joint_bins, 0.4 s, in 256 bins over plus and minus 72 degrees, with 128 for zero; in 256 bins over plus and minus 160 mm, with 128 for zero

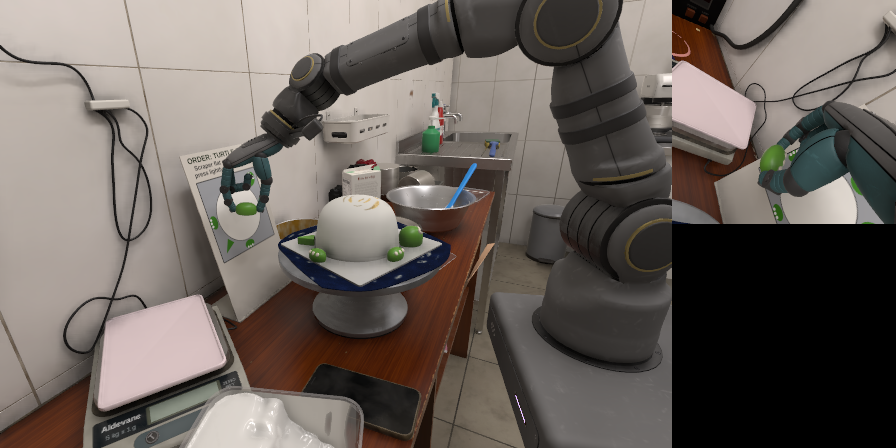R joints -11 18 -27 90 45 46 -56, 573 -18 1019, 7 7 -100, 93 35 9, 17, tips 12 19 105, 13 60 105, 6 37 56. Torso joints 488. Base. Camera 324 469 1182, 20 -91 -35, -98 -20 -3

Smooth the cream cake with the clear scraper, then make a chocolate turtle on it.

131 92 120 158 92 117 168 6 129 129 127 127 127 128 128 128 128 128 128 128 128
